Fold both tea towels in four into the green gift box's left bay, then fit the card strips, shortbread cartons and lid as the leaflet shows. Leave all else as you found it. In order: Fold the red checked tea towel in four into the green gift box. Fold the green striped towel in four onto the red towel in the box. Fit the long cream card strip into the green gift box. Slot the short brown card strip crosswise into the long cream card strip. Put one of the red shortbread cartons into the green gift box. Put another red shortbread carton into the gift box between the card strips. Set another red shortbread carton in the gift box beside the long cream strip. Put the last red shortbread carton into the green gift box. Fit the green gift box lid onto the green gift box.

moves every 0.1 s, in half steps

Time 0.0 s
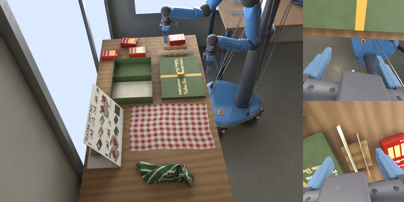C548 R511812691500600500511500599094e586768715 L583821614500600500511500599094e657786633

hold
B501502502
B504507509
B509515517
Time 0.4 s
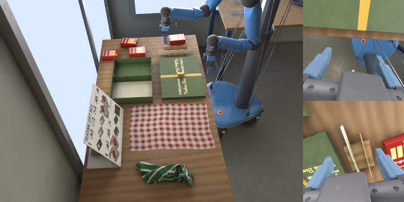C548 R510811687500600500509501600094e585768713 L583821611500600500509500600094e656786632

B513522526
B516529534
B520536541
B523542548
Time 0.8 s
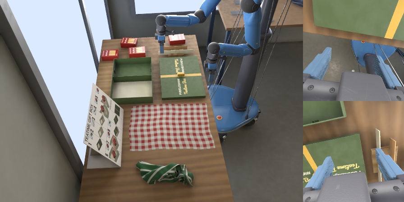C548 R501812656500600500498500600094e573769694 L581821589500600500497500600094e653786621

B525547554
B527551559
B529555564
B530558567
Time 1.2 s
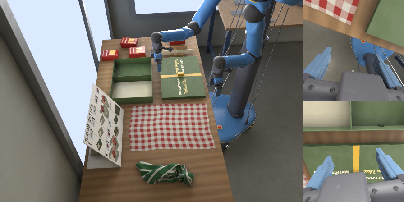C548 R493812605500600500479500598094e558768657 L585821555500600500479500598094e650786599

B531560569
B531561570
B531561570
B530559569
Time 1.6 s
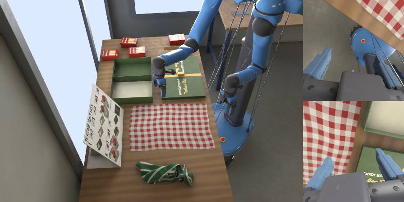C548 R497812545500600500458500591094e550768611 L598822516500600500458500591094e651786574

B530558567
B529555563
B527551559
B525546554
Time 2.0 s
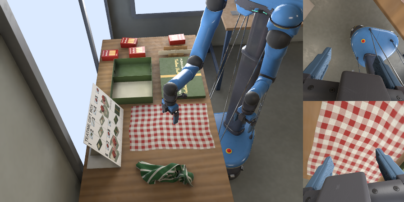C548 R512812494500600500442500581094e551768567 L616822484500600500442500581094e657786551

B522541548
B519535542
B516529534
B513522526
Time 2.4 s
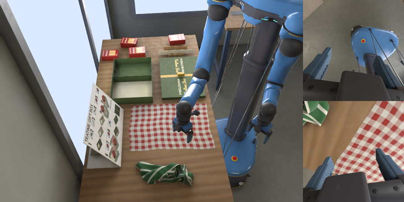C548 R526812464500600500432500574094e556768539 L631822467500600500432500574094e664786537

B509514517
B504507509
hold
hold
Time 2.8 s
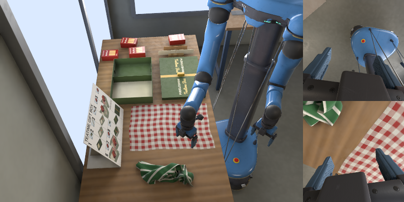C548 R529812459500600500431500572094e558768532 L634822464500600500430500572094e666786534

hold
hold
hold
hold
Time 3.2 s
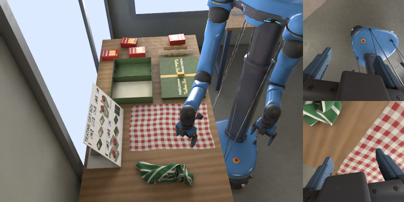C548 R529812459500600500431500572094e558768532 L634821464500600500430500572094e666786534

hold
hold
hold
E490501
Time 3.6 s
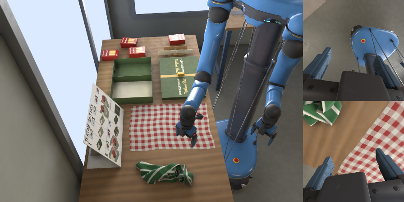C548 R529812459500600500431500572094e558768532 L634821465500600500430500572094e666786534

E465502
E434504
E412506
E409506
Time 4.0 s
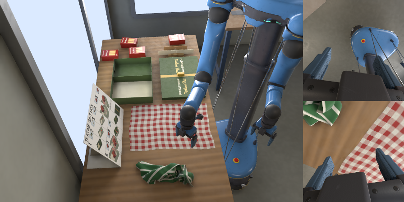C548 R529812459500600500431500572094e558768532 L634821464500600500430500572094e666786534

E429505
hold
hold
hold
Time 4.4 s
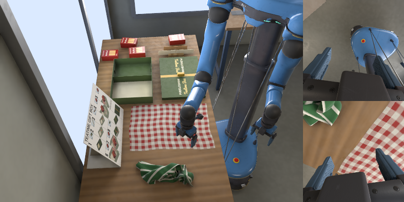C548 R529812459500600500431500572094e558768532 L634821464500600500430500572094e666786534

hold
hold
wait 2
R477502514499508504496 L479498516497508503495
R454506530497516506490 L454498530494518506488
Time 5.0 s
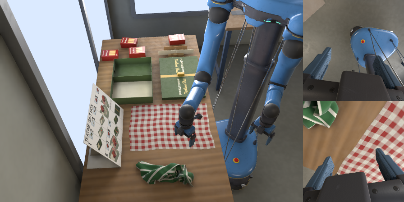C548 R525812461498600499434499575094e558769533 L630821467499600499434500575094e667786534

R434508544496522510500 L434498544494526506500
R421508552496526513483 L420496553497532506481
R416510554494528511500 L416498557499534504500
R416512555494530511494 L416498557500534506492
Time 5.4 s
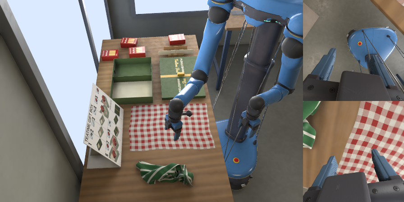C548 R508814473490599497450498587071e554773541 L613821478495600497453501589069e677785528

R416512555496530513500 L414498556500534506500
R416510555496528516493 L413496557500534506493
R416508554494528514500 L413496557500534506500
R416510557496528513494 L414498559500534506492
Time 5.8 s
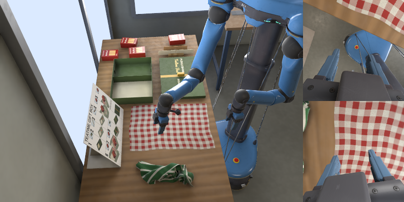C548 R489817485479598497471497596058e550776548 L594820491491600497478501597054e673788516

R414510556496530513500 L414498559500534506500
R414510556494530514494 L414500556500532503500
R416510557494528514500 L417516553501524499500
R417514556496524513500 L424530552501516496500
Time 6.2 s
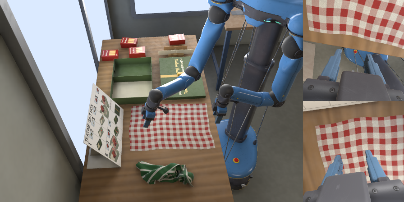C548 R470819498469595499493499600052e546777553 L576823503491600499498501600052e659790510

R420522553497518509500 L440532542
R427530549499510504500 L458526529503502500497
R444528540500504503500 L479516513501500501497
R462522527500502503497 L493504504
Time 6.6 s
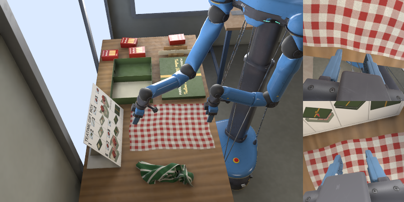C548 R456826508466594500501500600052e540775556 L568828509491600500500500600049e651790509

R482512513499500501497
hold
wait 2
R500500500
hold
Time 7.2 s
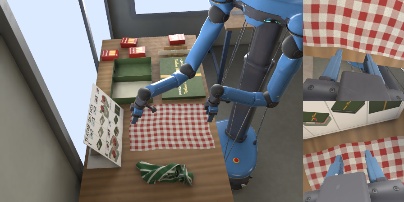C548 R454827509466594500500500600049e539775557 L569828509491600500500500600049e651790509

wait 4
R500498500
hold
hold
hold
R497524497 L497524500500500494500
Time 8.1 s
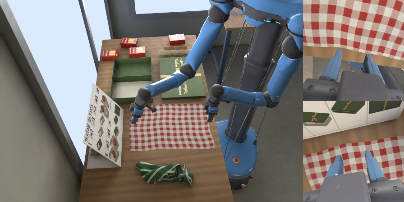C548 R454827509466594500500500600049e539775557 L569828509491600500500500600049e651790509

R496548496 L494548500500500489500
R494554497 L493552499501498487500
R496548499500498500500 L494546500501498490500
R499538499 L497538500
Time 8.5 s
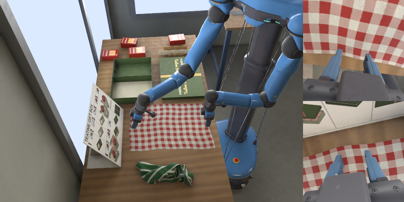C548 R453839508466594500500500600049e537773556 L567840509500600500499500600049e647790509

R501528499 L500530500
R503522500 L501524501500500500500
R501520501 L501522501
R500514500 L500514500
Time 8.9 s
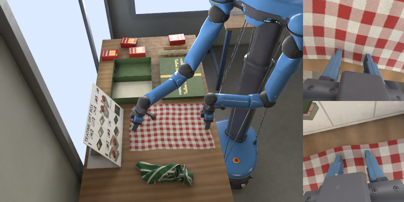C548 R453843508466594500499500600049e536773555 L567844509500600500499500600049e647790509

hold
hold
R500504500500500500490 L500504500500500500490
R500504500500500500490 L500504500500500500490
R500504500501500499490 L500504500500500500490
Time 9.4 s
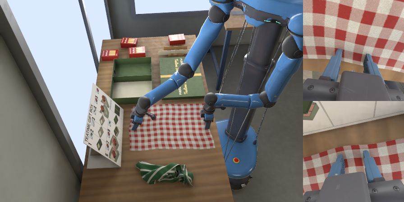C548 R453843508465594500499500600039e536773555 L567844509500600500499500600049e647790509

R500504500501500499490
R500504500500500500490 L500504500500500500490
R501504501500500500490 L501504499500500500490
R501504501500500500490 L501504499500500500490
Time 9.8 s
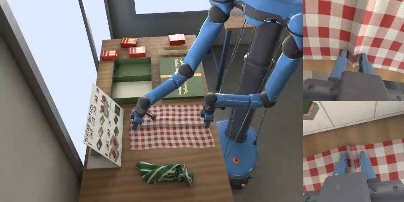C548 R453843508465594500499500600027e536772555 L567844509500600500499500600028e647790509

R500504500500500500490 L501504499500500500490
R500504500500500500490 L500504500500500500490
R501504501501500499490 L500504500501500499490
R501504501501500499491 L500504500501500499491
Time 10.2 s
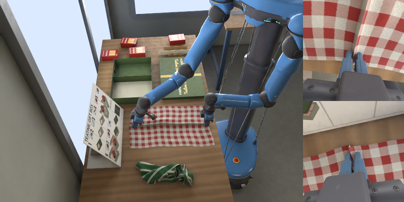C548 R453843508466594500499500600008e536772555 L567844509500600500499500600009e647790509

R500504500500500500495 L501504499499500499495
L501504499499500499495
L500504500500500500500
hold
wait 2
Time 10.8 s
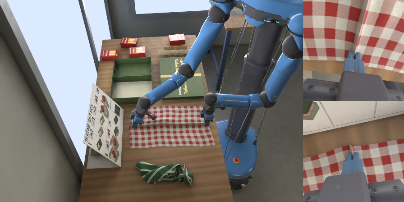C548 R453843508465594500499500600002e536772555 L567845509500600500499500600003e647790509

hold
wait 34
R500482506 L501482504500500506500
R500456511 L502458510502500513500
R499432516 L500434514502502518500
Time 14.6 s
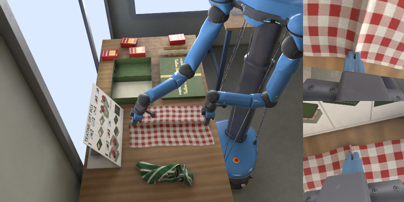C548 R453837509466594500499500600002e538774556 L567838510494600501499499600003e650790509

R500420517 L502420518502502521500
R500414520 L503418520502500521500
R499414518 L502418518504500521500
R497416517 L499416518504500521500
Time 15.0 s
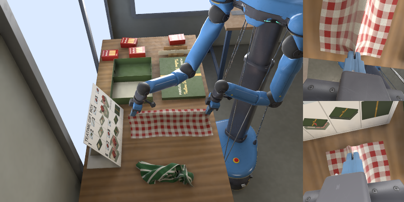C548 R453818513465594499499500600002e539775558 L567820514477597503500497600003e655790509

R497418517 L497416517502500521500
R499418518 L500418517502500521500
R499420518 L502422516502500521500
R497434514 L502438513502500516500
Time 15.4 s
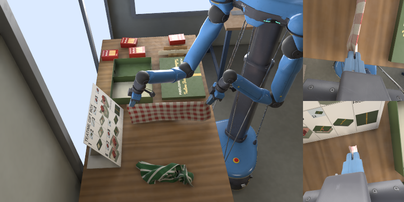C548 R453801517465594500499500600002e537774559 L567802518461592504501496600003e657790509

R499456507 L501458507502500510500
R498488490 L500488492500500503500
R497514472 L500514472497500494500
R498530453 L501532453494498489500
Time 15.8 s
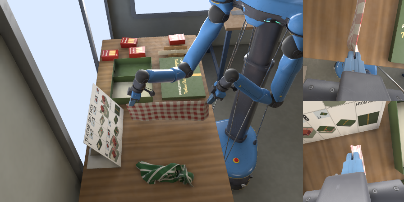C548 R453800514466594500499500600002e535773557 L567801514462592503501497600003e657790509

R499540441497500503500 L501542442493498487500
R501546439494500506500 L501548439494500486500
R499546443492500509500 L504548442497500486500
R500548446489500511500 L502548446498498487500
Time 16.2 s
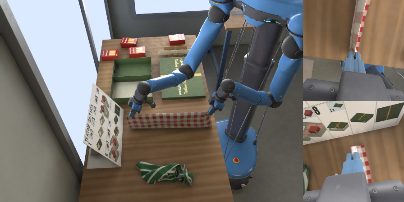C548 R453810500462592496499504600002e536771552 L567811501471596500500500600003e656790509

R501550448487500513500 L501550448498500487500
R501550450487500513500 L501550448500500486500
R501548448487500513500 L502550446500500486500
R501550448486500514500 L502552446500500486500
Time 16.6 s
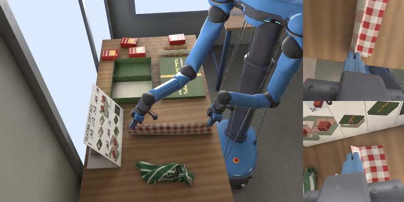C548 R453820490454588489499512599002e539772550 L567821491480598500500500600003e652790509

R501548448486500514500 L501550445500500486500
R501548450487500513500 L501550445500500486500
R501548448487500513500 L501550448498500487500
R500548449487500513500 L501550448498500487500
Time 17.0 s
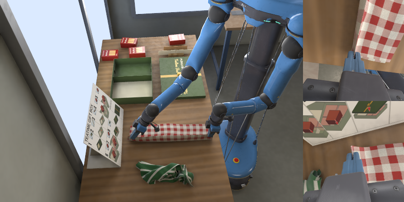C548 R453833477445581480498522597002e540770546 L567834478491600500500500600003e646790506

R500546449489500514500 L501548448500500486500
R500540455490500513500 L502542455498500487500
R501532465492498509528 L502532463498500490527
R501516482 L501518479
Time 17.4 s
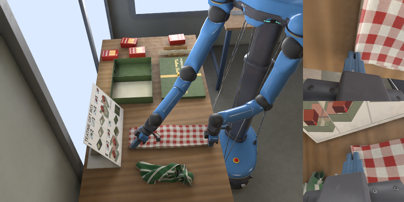C548 R453841468439575475495528596003e537763538 L567842469500600500500500600003e640789503

R501504496
hold
hold
hold
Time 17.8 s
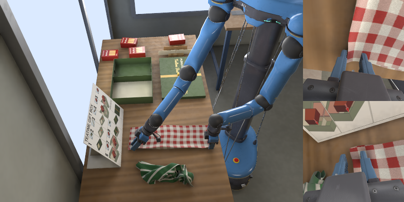C548 R453841468439575474495529596030e537762537 L568842469500600500500500600030e640789502

hold
hold
hold
R500476503 L500480500499500504500
R500446503 L500458500496500510500
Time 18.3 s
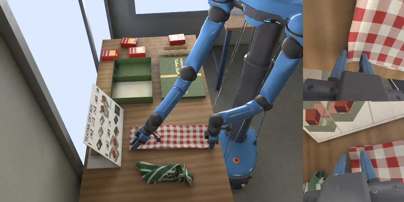C548 R453840468439575475495528596030e538764539 L567842469499600500500500600030e640789503

R501420501 L500438500492500514500
R504408504 L501424501490500518500
R520414517 L501420501492500520500
R536428532 L501424501492500520500
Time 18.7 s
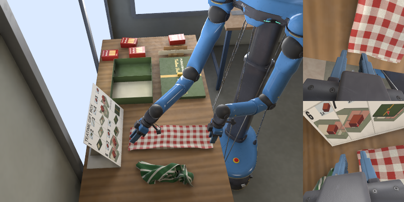C548 R455820470439575474495529596030e543771545 L567825469485599493500507600030e646789505

R540450539 L500438500493500516500
R534472536 L500456500496500510500
R521490521 L499478499497500506500
R506498506 L499494499
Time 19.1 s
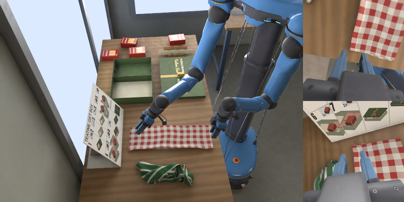C548 R462813477439575474495529596030e550778552 L567815469476597489499511599030e648790506

hold
hold
hold
hold
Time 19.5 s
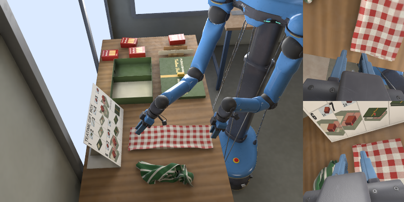C548 R462813477439575474495529596030e550778552 L567815468476597489499511599030e648790506

B501500497
B502498487
B504495473
B506492460
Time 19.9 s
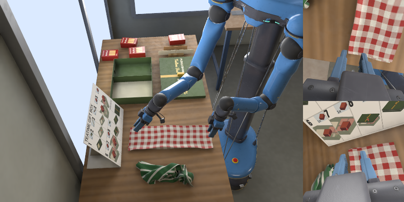C548 R458813484437575477499528596030e548778556 L563815471476596491503510599030e644790506

B508491449
B509489439
B510487432
B510487429
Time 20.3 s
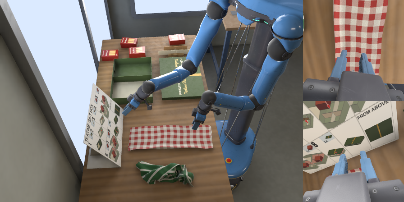C548 R440813518435575489516528594030e542778572 L540815486475597495521511597030e627790505

B510487428
B510487430
B510488436
B508490443
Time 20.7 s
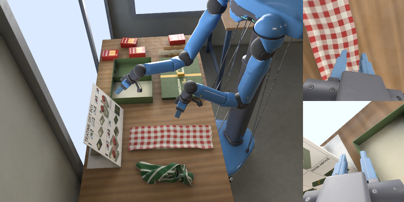C548 R428813561434575503536529589030e539778592 L519815509474597500541511591030e608790509

B507492453
B505494466
B503497480
hold
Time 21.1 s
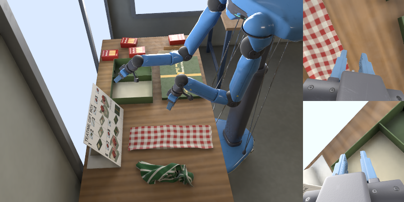C548 R425813584435575510546529584030e540778602 L511815522474597503551511585030e599790512

hold
hold
hold
hold
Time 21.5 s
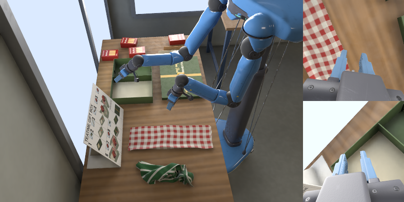C548 R426813583434575510546528584030e540778602 L511815521474597503551511585030e599790512

R519502482505486497503 L499502479496512499506
R540504458510472492507 L501504451493526496515
R559504440515460489500 L503506427489538495500
R569504426517450488512 L502508412485546494525
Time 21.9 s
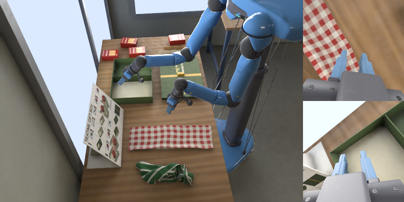C548 R433814575437578503530520593036e544780601 L511816512477597503566514574035e598790511

R573506423517448488500 L501510408483550494500
R575508423518448486505 L499510407483550494515
R575510425518448486500 L499510405483550494500
R575508425518446486504 L499508405482550496509
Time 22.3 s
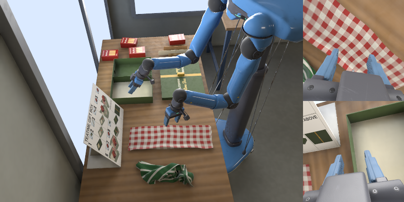C548 R450815558447584491492506599047e551782599 L511818491481598499589517542064e594789508

R577508425518446486500 L501508408483550494500
R577506425518448486505 L500508410485548494505
R577506425518448486500 L499506426486538497500
R577506425518446486505 L500504449488528497500
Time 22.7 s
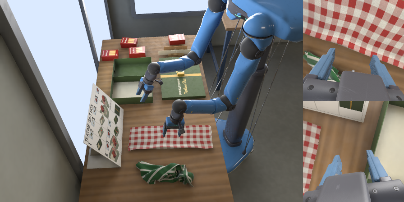C548 R467817541461591484453495588056e553782595 L510820472484598495598517507079e590788504

R576506427518446486500 L500502473
R576506429518448486505 L500500492498504500500
R576506429518448486500
R576506429518448486505
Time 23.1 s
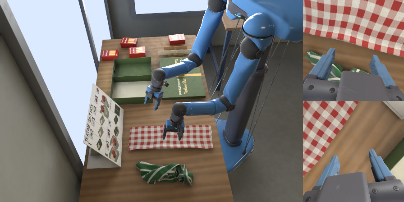C548 R484818525478596485421491560066e553780588 L510820469484598493599516500079e589788503

R576504429518448486500
R577506432518448486504
R575506431518448486500
R573504435517450488503
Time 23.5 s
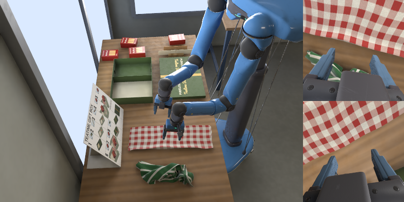C548 R500820509493600493403495523075e553775576 L510820469484598493599516500079e589788503

R559502448515460489500
R544502463510472492500
R523500481503484495500
hold
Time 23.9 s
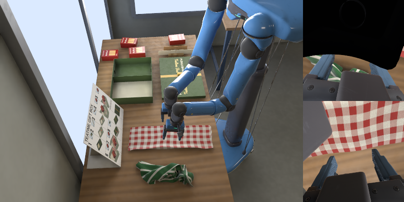C548 R510820501500600500400500500078e553770568 L510820468484598493599516500079e589788503

hold
hold
hold
R502518500500500500497 L502524500503500495503
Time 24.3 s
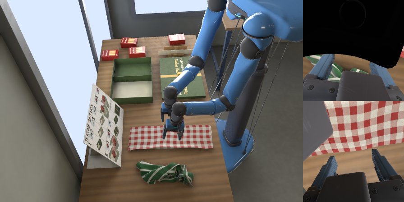C548 R510820501500600500400500499078e553770568 L510820469484598493599516500079e589788503

R502538500500500500494 L502548500505500487507
R502550500 L502560500506500485500
R502552500 L501564502508500485500
R503546503 L503560503507500487500
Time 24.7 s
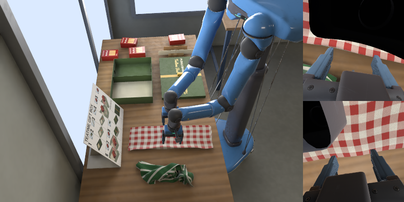C548 R511830501500600500400500499072e553771568 L511833469495600498600505500086e586787502

R503536503 L504548501504500491500
R502526500 L504536501501500494500
R500518500500500502497 L502526500500500498503
R500514500 L500524502
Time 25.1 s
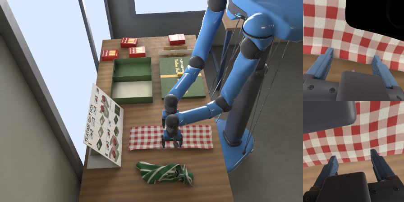C548 R511837501500600500400500499072e553771569 L511842469500600500600500500086e585787501

R502514500 L500522500
R500508500 L500514500
hold
hold
